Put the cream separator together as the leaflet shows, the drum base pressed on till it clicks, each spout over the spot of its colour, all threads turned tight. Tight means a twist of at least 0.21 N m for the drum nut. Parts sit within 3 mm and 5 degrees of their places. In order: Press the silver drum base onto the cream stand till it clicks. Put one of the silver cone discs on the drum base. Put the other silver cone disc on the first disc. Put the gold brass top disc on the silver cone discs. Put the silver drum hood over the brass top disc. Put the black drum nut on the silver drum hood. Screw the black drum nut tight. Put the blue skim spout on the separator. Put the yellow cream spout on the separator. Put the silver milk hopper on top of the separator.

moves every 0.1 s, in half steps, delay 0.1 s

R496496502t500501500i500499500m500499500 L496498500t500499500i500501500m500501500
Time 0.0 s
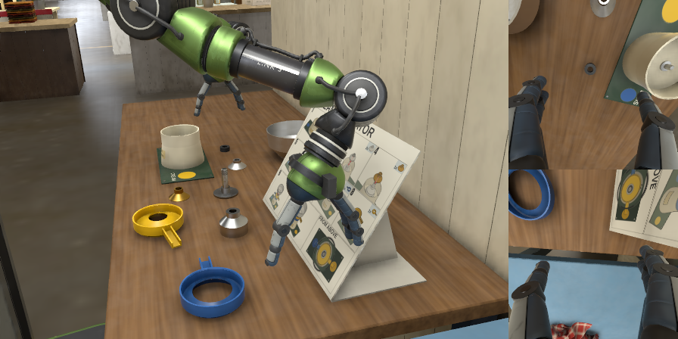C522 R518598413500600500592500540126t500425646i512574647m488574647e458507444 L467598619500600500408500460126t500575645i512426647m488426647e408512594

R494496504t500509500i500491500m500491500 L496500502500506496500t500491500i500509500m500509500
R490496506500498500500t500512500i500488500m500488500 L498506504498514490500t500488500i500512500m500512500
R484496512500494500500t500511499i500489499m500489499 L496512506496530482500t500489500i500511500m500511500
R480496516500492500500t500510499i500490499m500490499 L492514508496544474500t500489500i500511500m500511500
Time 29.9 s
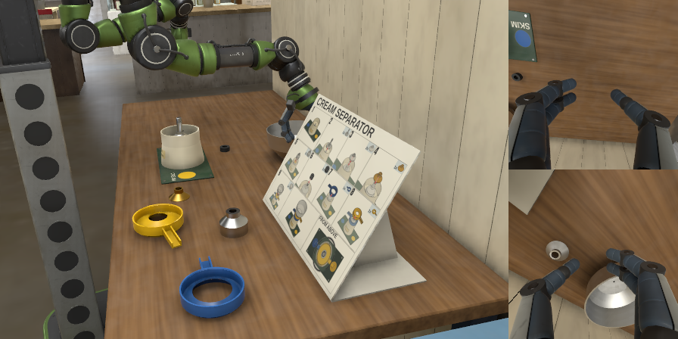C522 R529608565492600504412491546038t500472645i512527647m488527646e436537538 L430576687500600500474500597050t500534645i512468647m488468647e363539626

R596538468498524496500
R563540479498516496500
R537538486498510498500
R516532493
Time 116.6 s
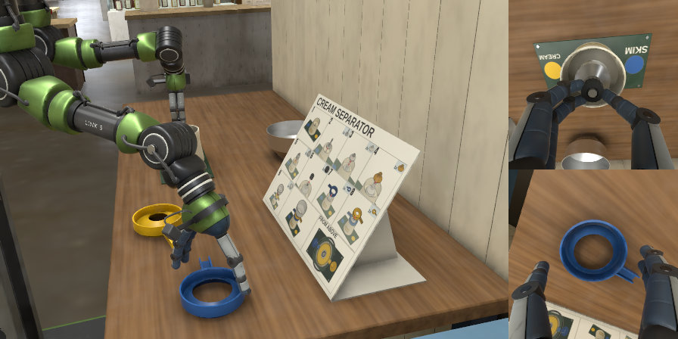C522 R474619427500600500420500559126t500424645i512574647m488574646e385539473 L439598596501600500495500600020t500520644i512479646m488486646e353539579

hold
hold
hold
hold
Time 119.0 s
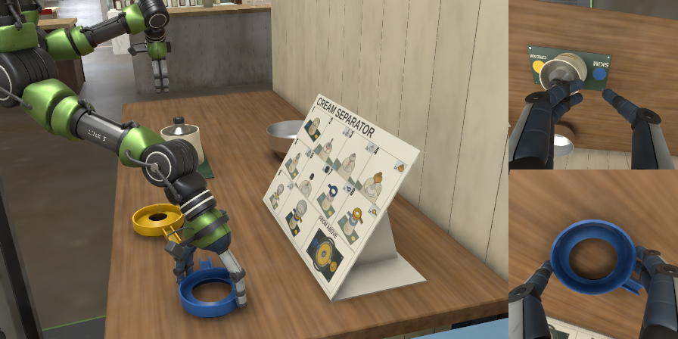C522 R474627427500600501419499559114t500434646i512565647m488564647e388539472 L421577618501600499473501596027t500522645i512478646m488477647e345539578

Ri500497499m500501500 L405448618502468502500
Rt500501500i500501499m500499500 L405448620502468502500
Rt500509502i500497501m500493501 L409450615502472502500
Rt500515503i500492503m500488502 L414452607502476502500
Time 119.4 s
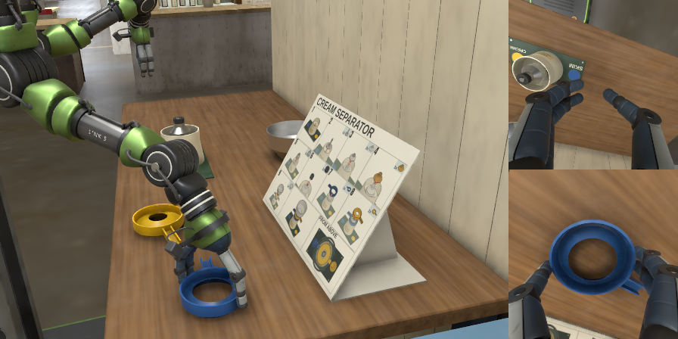C522 R474627427500600501420500560114t500433645i512563646m488564646e388539472 L406568638501600499455501589028t500523645i512478647m488478647e345539576

Rt500518503i500487503m500486502 L426460591502480502500
Ri500487502m500485502 L441466574502486502500
Rt500516502i500486502 L455476555502490502500
Rm500484502 L468482539
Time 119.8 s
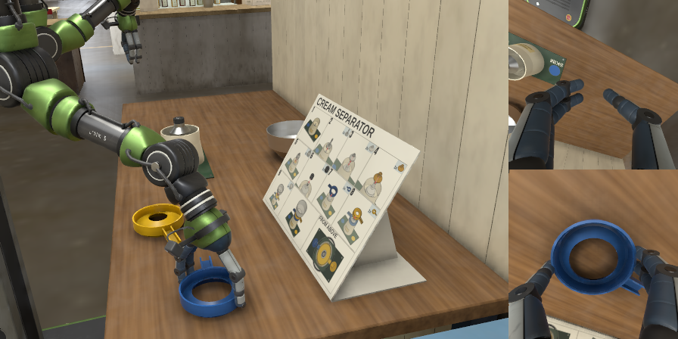C522 R474627428500600501420500560109t500436646i512563647m488563646e388539472 L393561654501600499444501583028t500523645i512478647m488478647e350539580

L478488524
hold
hold
hold
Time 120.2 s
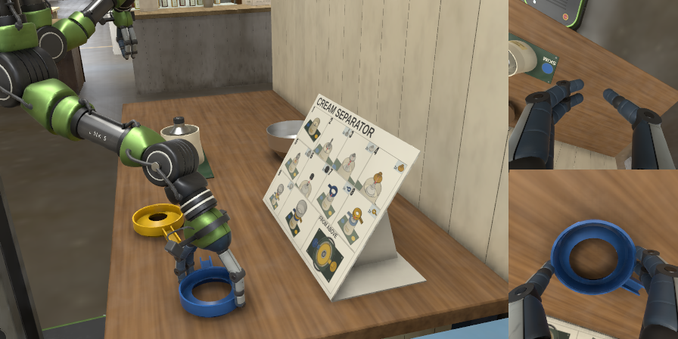C522 R474627428500600501420500560109t500437646i512563647m488563646e388539472 L389558659500600500443500582028t500523645i512478647m488478647e352539582

hold
R498482500
R496466504
R494452519
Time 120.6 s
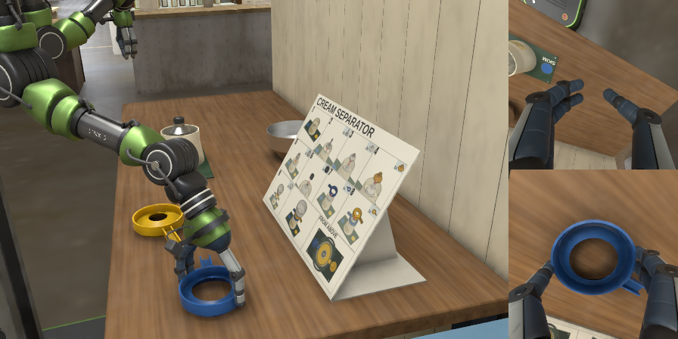C522 R474625428500600500420500560109t500437646i512563647m488563646e387539472 L389558659500600500443500582028t500523645i512478647m488478647e352539582

R488448539
R482450568
R477452597
R471456619
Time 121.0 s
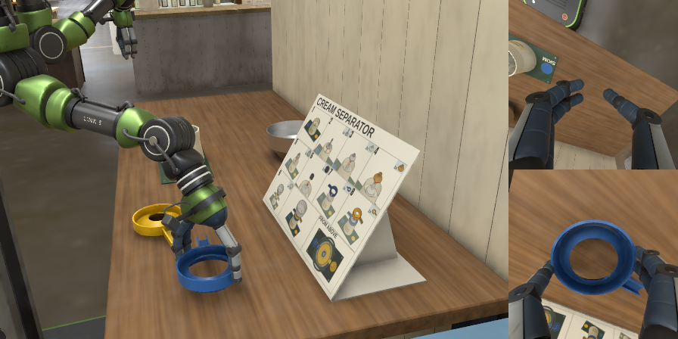C522 R473617435500600500420500560109t500437646i512563647m488563646e382539475 L389558659500600500443500582028t500523645i512478647m488478647e352539582

R469460634
R465462640
R465464642
R465464642502498500500
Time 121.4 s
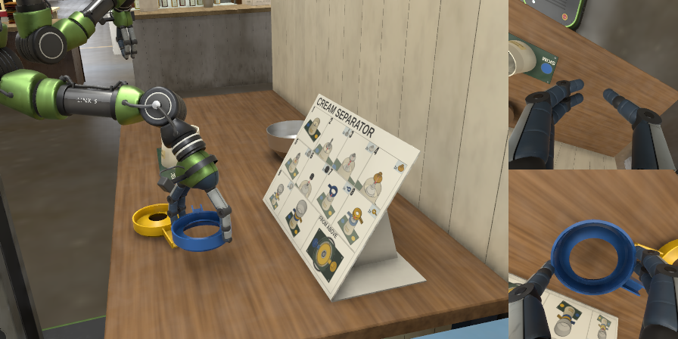C522 R467610458500600500420500560109t500437646i512563647m488563646e370538476 L389558660500600500443500582028t500523645i512478647m488478647e352539582

R465466642
R465464642
R465464642
R468464644
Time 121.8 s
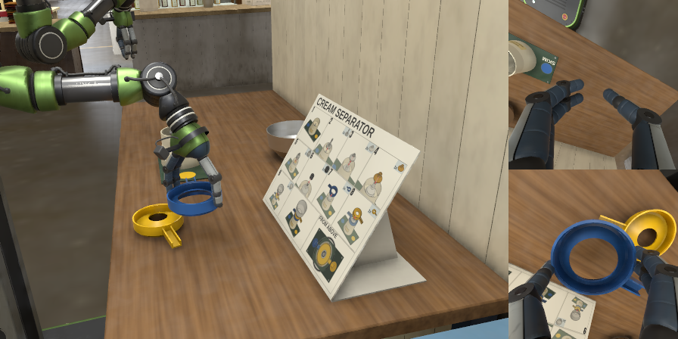C522 R462604482501600500419501559109t500437646i512563647m488563646e365537470 L389558660500600500443500582028t500523645i512478647m488478647e352539582

R468464644
R468464646
R466464644
R466464646
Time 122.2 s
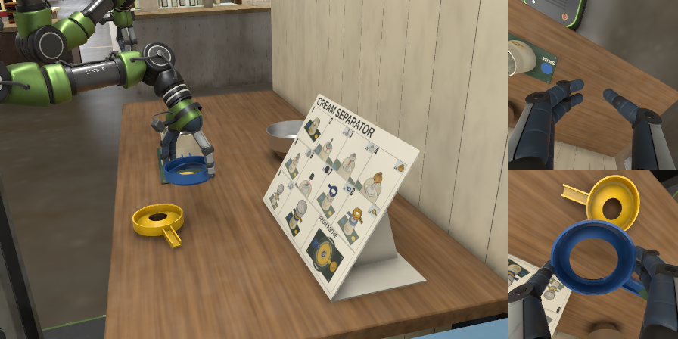C522 R457598506501600500419501559109t500437646i512563647m488563646e371538466 L389558660500600500443500582028t500523645i512478647m488478647e352539582

R466464644
R466464644
R466464644
R466464646
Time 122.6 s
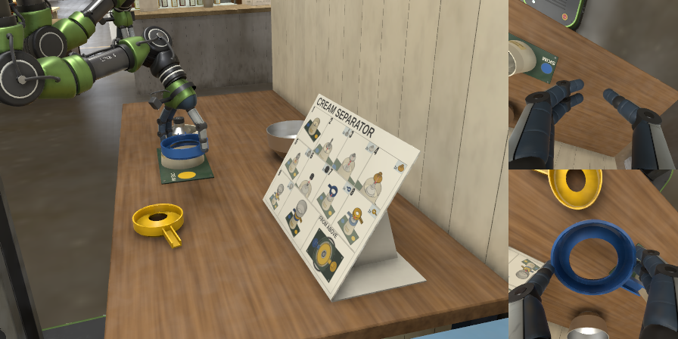C522 R451592531501600500419501559109t500437646i512563647m488563646e381539472 L389558660500600500443500582028t500523645i512478647m488478647e352539582

R466462646500498502500
R466462646
R466462644
R465462642
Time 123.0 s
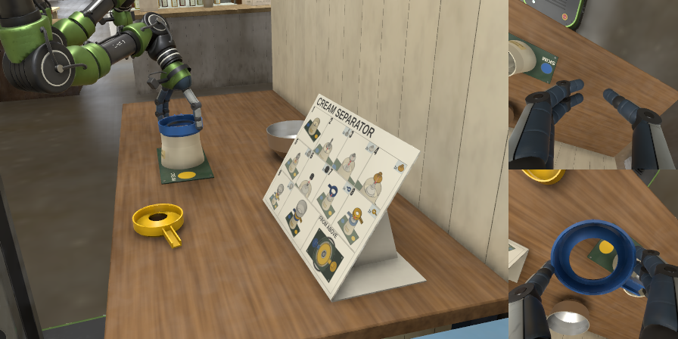C522 R446586556501600500419501558109t500437646i512563647m488563646e390538487 L389558660500600500443500582028t500523645i512478647m488478647e352539582

R465464642 L498498498
R467470638
R468478630
R474496607
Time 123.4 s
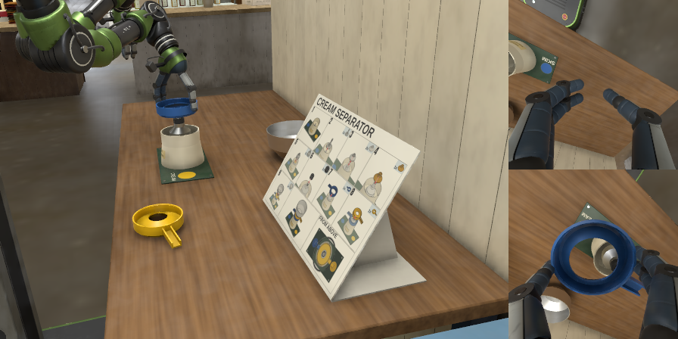C522 R440581580500600500419501558109t500437646i512563647m488563646e396532507 L388558660500600500443500582028t500523645i512478647m488478647e352539582

R480516584
R487542551
R491558527
R495558509
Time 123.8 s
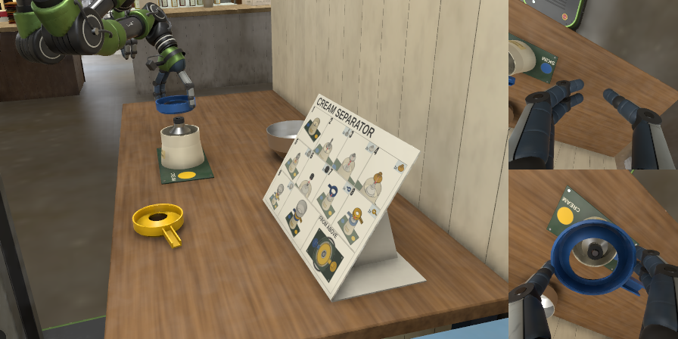C522 R437585594500600499419500558109t500437646i512563647m488563646e398525521 L388559660500600500443500582028t500523645i512478647m488478647e352539582

R498546502
R500534498
R498524498
R498514498
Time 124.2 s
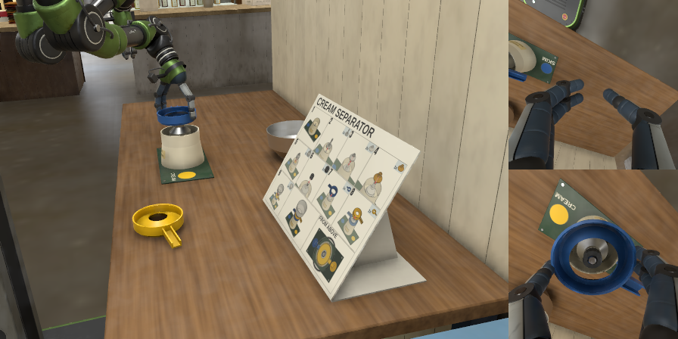C522 R437593595500600500419500558109t500437646i512563647m488563646e398524524 L388558660500600500443500582028t500523645i512478647m488478647e352539582

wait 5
R500498496
hold
hold
R500500498
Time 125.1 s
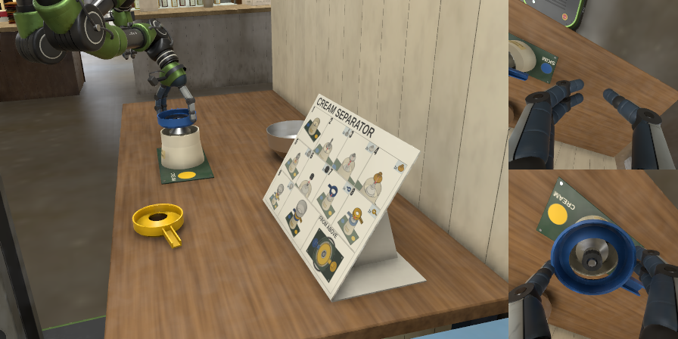C522 R437595595500600500419500558109t500437646i512563647m488563646e398523524 L388558660500600500443500582028t500523645i512478647m488478647e352539582

R504504498500498500500
R506508499500496502500
R506510499
R504510500
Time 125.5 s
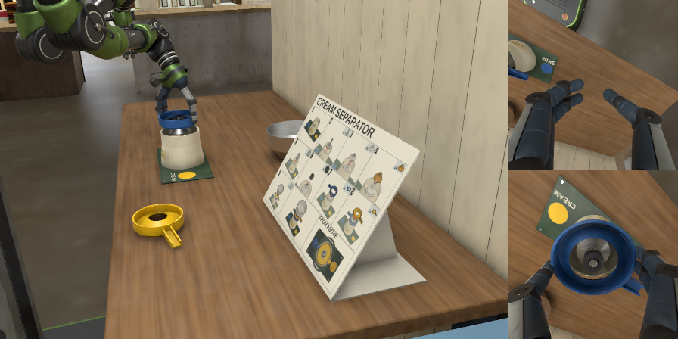C522 R438596595499600500418500557109t500437646i512563647m488563646e398523524 L388558660500600500443500582028t500523645i512478647m488478647e352539582

R502510498
R500512498
R498512496
R498514496
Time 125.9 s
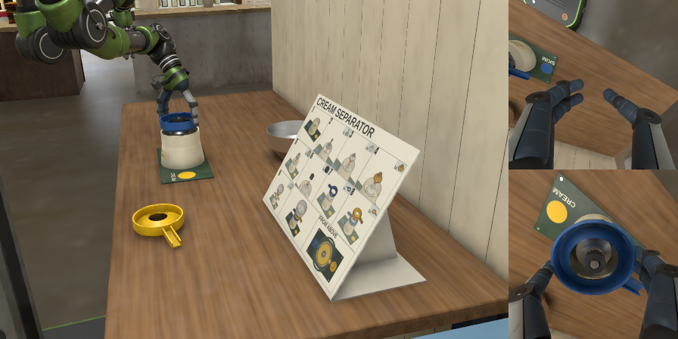C522 R438598596499600500418499557109t500437646i512563647m488563646e399523525 L388558660500600500443500582028t500523645i512478647m488478647e352539582

R498512498
R500512498
R500512498
R500512498
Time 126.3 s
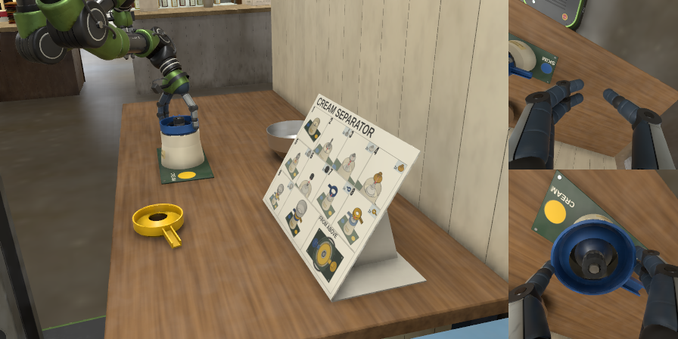C522 R438600596499600500418499557109t500437646i512563647m488563646e399522526 L388558660500600500443500582028t500523645i512478647m488478647e352539582

R498510498
hold
hold
hold
R500496496t500511502i500489502m500488502
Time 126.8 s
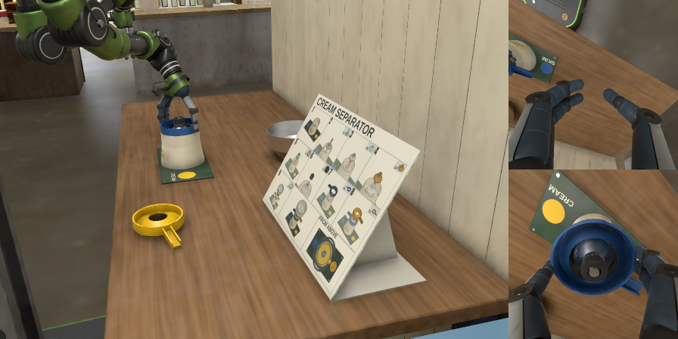C522 R438602596499600500418499557109t500437646i512563647m488563646e399521526 L388558660500600500443500582028t500523645i512478647m488478647e352539582

R500494496500498500500t500504501i500496501m500496501
Rt500499500i500501500m500501500
R500494498t500498500i500502500m500502500
Rt500497500i500503500m500503500
Rt500496500i500504500m500504500
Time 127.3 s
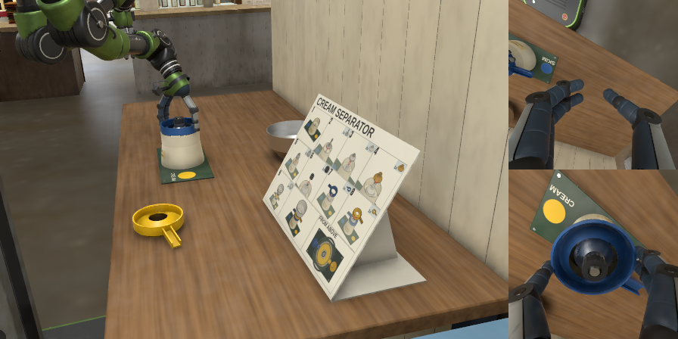C522 R438602596499600500417499556113t500434646i512564647m488565646e399522526 L388558660500600500443500582028t500523645i512478647m488478647e352539582

Rt500492500i500508500m500509500
Rm500507500
hold
R498492498i500501500
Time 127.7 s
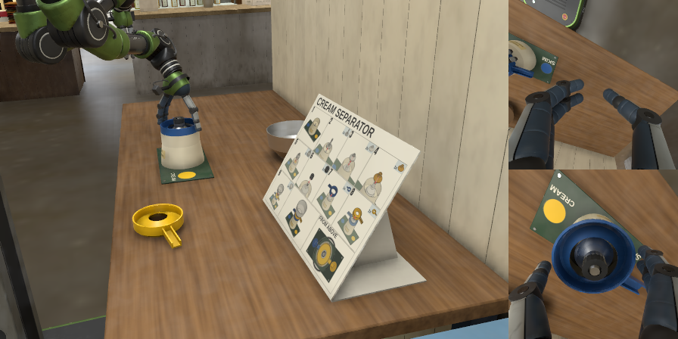C522 R438601596499600500417499556126t500426646i512573647m488574646e399522526 L388558660500600500443500582028t500523645i512478647m488478647e352539582

R498478496
R498458496
R498438496
R497432492
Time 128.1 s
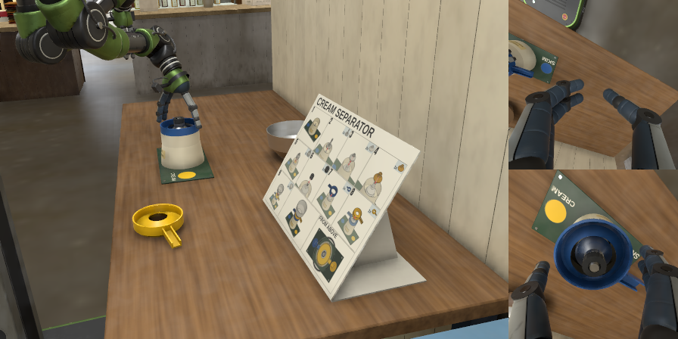C522 R438598596499600500417499556126t500425646i512574647m488574646e399523525 L388558660500600500443500582028t500523645i512478647m488478647e352539582

R498440482
R498460460500498500500
R500482432500494500500
R498500400500492500500
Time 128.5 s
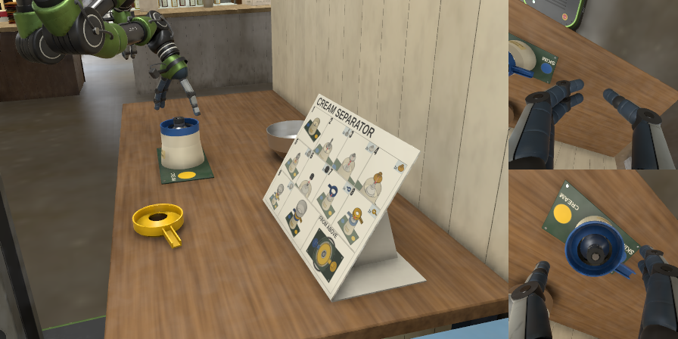C522 R438588593499600500417499556126t500425646i512574647m488574646e398525520 L388558660500600500443500582028t500523645i512478647m488478647e352539582

R498518372500488500500
R496528352500484500500
R497536340500482498500
R496538336500480498500
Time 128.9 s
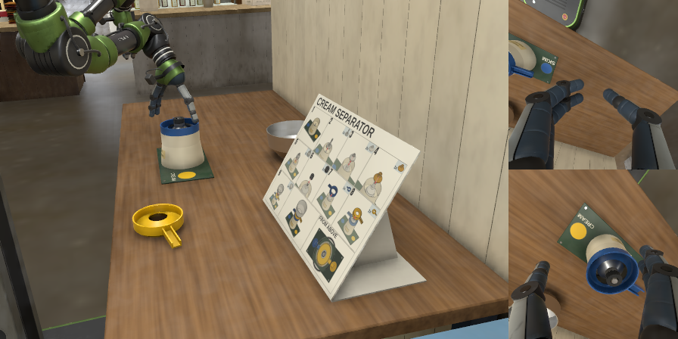C522 R438590574499600501414499550126t500425646i512574647m488574646e393534501 L389558660500600500443500582028t500523645i512478647m488478647e352539582

R496540336500480498500
R497540338500478500500
R497540338500478498500
R497540338500478498500
